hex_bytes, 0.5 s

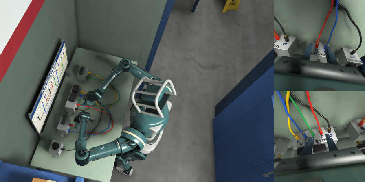R -139 1804 860, -50 86 9, -18 0 -98, 42. L -172 1808 673, -32 95 6, -18 0 -98, 42. Base. Camera 1910, 13 87 48, 99 -15 0

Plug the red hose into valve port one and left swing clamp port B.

8E06A838B8008008009D49D29543DB81A80D7FD9D4800800800
